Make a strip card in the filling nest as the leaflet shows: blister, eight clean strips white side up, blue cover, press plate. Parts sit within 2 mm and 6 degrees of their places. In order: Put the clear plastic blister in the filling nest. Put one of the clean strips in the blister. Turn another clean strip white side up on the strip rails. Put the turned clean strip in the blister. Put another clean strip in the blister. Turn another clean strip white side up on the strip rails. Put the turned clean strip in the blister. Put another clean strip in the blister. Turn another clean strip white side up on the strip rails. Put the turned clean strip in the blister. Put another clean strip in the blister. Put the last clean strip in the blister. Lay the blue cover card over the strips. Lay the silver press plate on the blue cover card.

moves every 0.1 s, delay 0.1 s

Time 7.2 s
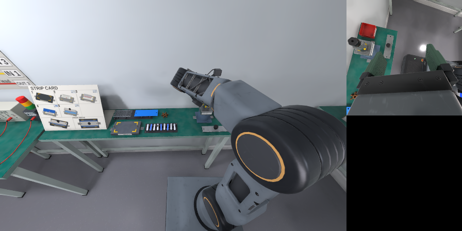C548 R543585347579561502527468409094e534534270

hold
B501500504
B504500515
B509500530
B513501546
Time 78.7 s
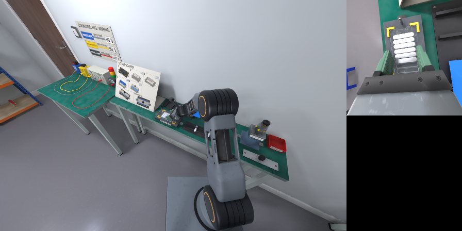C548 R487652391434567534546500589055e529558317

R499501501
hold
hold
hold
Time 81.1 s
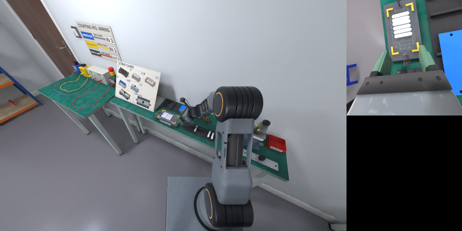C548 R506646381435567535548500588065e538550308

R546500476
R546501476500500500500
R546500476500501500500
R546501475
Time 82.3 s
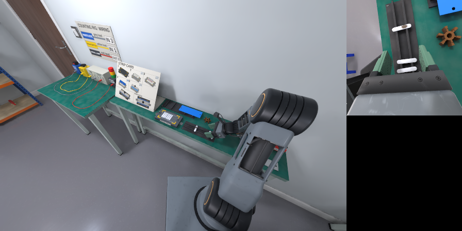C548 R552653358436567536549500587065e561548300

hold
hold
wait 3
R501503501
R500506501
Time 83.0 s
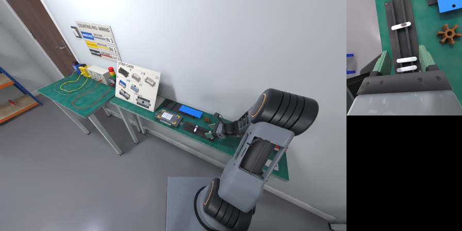C548 R552653358436568536549500587065e561548299

R500507501
R500507500500499500488
R500505500
hold
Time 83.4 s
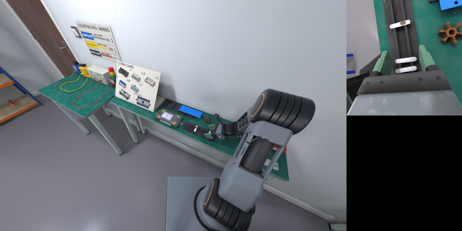C548 R552656358436568536549500587065e562550301

R500501500
hold
hold
hold
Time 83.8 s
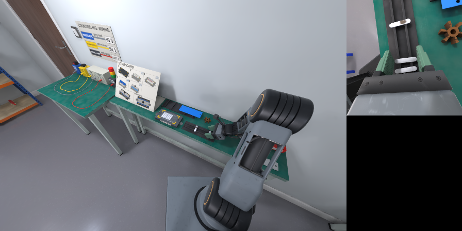C548 R552656358436568536549499587054e562550302

hold
R497493502
R493484504
R484476509
R474474514
R464480519500499500500
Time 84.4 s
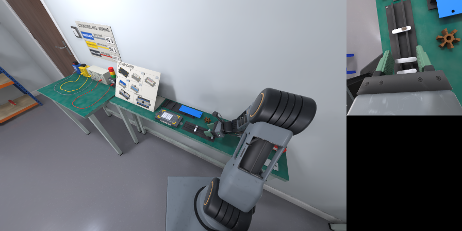C548 R549651360436568536549500587054e559547299

R457489522
R454496525
R454499525500499501500
R454500524
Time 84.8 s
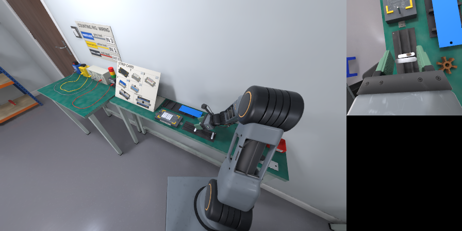C548 R532645368436568535548500588054e550545300

R454501524
R453500525
R454501525
R456501524501499500500
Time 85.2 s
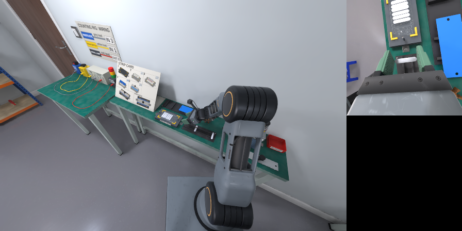C548 R512645378435568534547501588054e541548306

R458504522
R465509519
R473515515500500500500
R483517509
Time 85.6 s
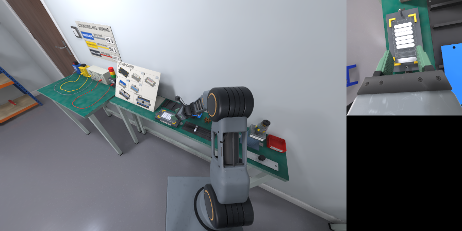C548 R495647387434568534546500589054e533553312

R491515505
R497509502
hold
hold
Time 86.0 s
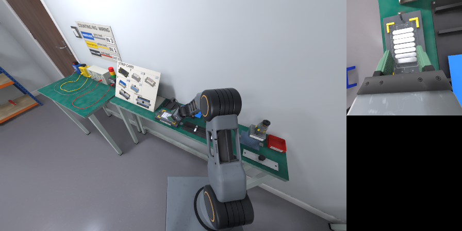C548 R489652390434568533546500589054e531557316

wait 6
R500500500500500500510
hold
hold
hold
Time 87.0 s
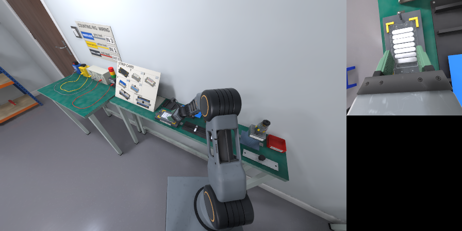C548 R490652390434568534546500589056e531557316

hold
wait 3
R504493498
R510486495
R522483488
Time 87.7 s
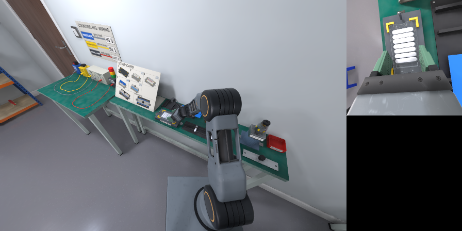C548 R490652390434568534546500589064e531557315

R532487482500499500500
R542492477
R545497475
R547500474
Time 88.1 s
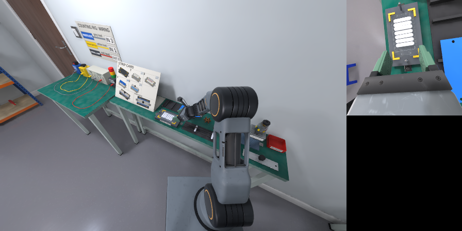C548 R502646383434568534545500589064e537551309

R547500474499499500500
R547500474
R547500474
R546501474
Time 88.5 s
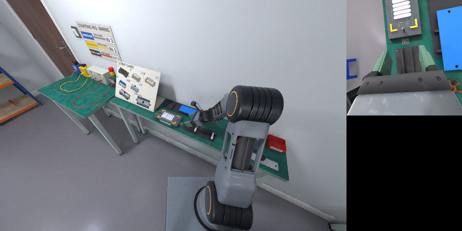C548 R525646371434567533545500589064e548546302

R546501475
R544503476500499500500
R542506477
R536511480
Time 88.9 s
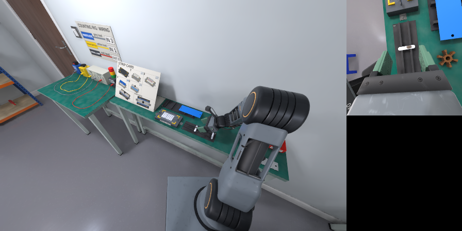C548 R541646363434567533545500590064e554546298

R531514483
R523515488499499499500
R517513491
R509508495
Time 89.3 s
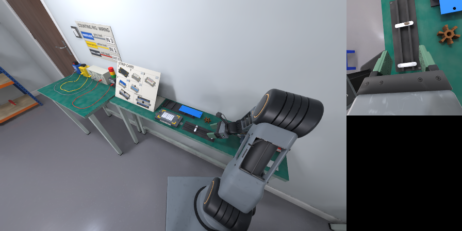C548 R554651355434568532544500590064e562548298

R503503498500500500500
hold
hold
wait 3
R500503500
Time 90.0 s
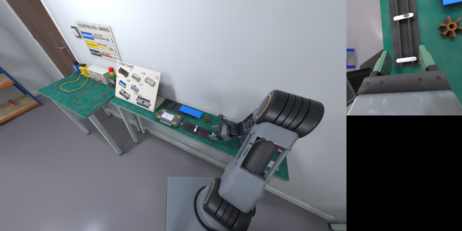C548 R557653354434568532544500590064e564549299

R500506500
R500507501
R500506501500500500488
R499505501
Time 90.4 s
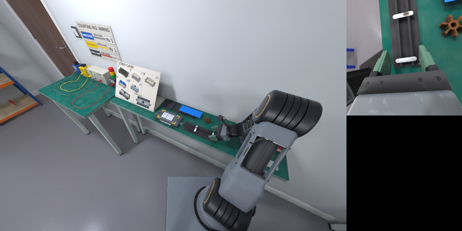C548 R557655354434568532544500590064e565550300

hold
R500501500
hold
hold
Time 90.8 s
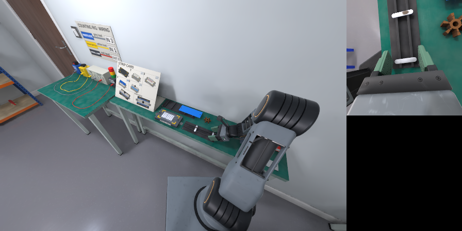C548 R556656355434568532544500590057e565551301

hold
hold
R497492501
R493483504
R483475510
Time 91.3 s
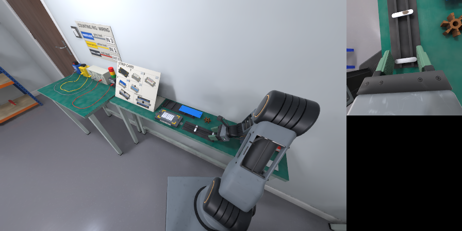C548 R556655355434568532544500590054e565550300

R472474516
R462481521500501500500
R456490524
R453497525
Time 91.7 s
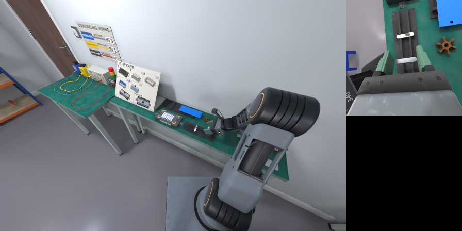C548 R546646361434568532544500590054e556545297

R453499526
R452500526501501500500
R453501527
R452501526
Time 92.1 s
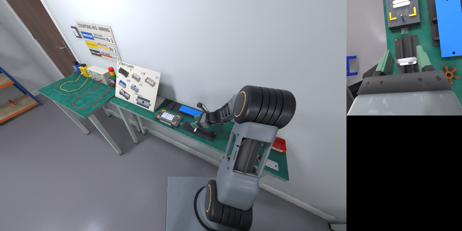C548 R526645371435568533545500589054e547546302

R452500526500501500500
R454501525
R457503525
R464510521
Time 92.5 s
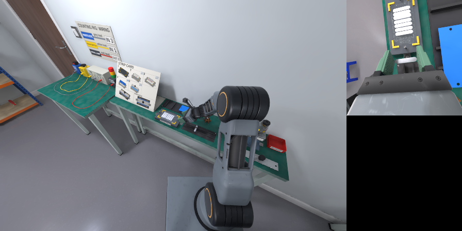C548 R504645383435568533546500589054e537551309

R471515516
R482517510501501500500
R491515506
R497509503
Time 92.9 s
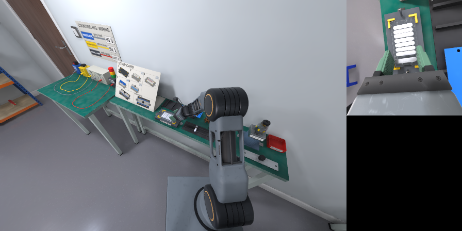C548 R493650388435568533546500589054e533555313

hold
hold
hold
hold
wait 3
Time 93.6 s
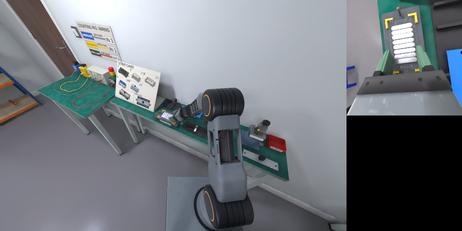C548 R492652389435568534546500589054e532556315

hold
R500500500500500500510
hold
hold
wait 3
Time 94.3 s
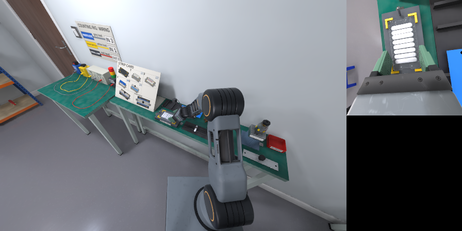C548 R492652389435568534546500589064e532556315

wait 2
R502493501500500500520
R507486503500500501500
R518481508
R530483513500500502500
R539488518501501502500
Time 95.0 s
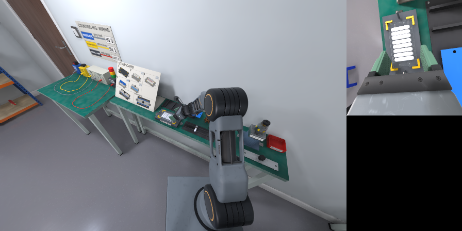C548 R496648390435567534546500589076e534555314

R544495520
R546499520501500501500
R545501520501500502500
R541502519
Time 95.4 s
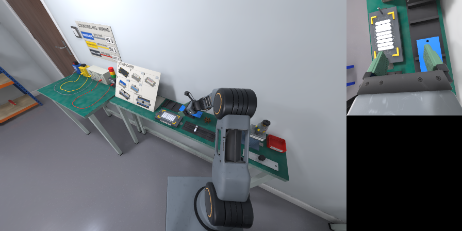C548 R513644398433566535547500588084e542557316

R536503517
R528504513500501501500
R520505509
R511503504
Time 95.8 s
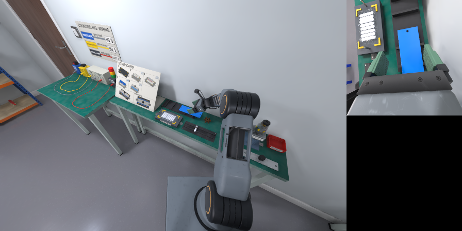C548 R528645405432564536547501588084e550563320

hold
hold
hold
hold
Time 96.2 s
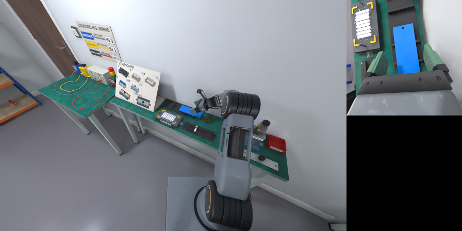C548 R531646406432564536548501588084e551565321

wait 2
R496504503
R492509505501499500500
R488514507
R487517508
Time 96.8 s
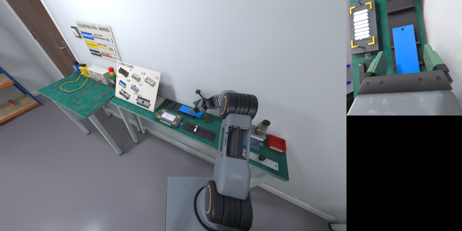C548 R529649407432564536547500588084e551566322

R489516506
R494513503500500500479
R498507501
R499504501
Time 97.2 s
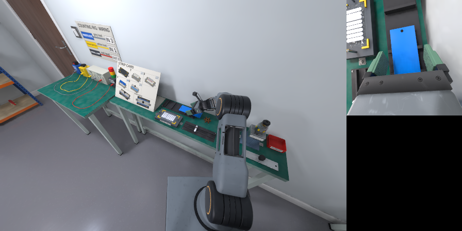C548 R525655410432564536547500588084e549571326

hold
hold
hold
hold
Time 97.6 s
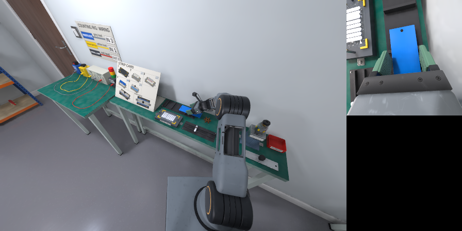C548 R525655410432564536547500588066e549571326

hold
R498492499
R493483497
R481476493
R469476489
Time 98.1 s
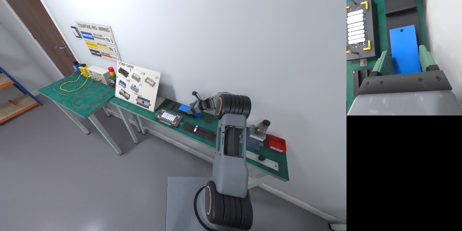C548 R524652409432564536547500588066e548569325

R458484485
R452493482
R450499481
R450499482
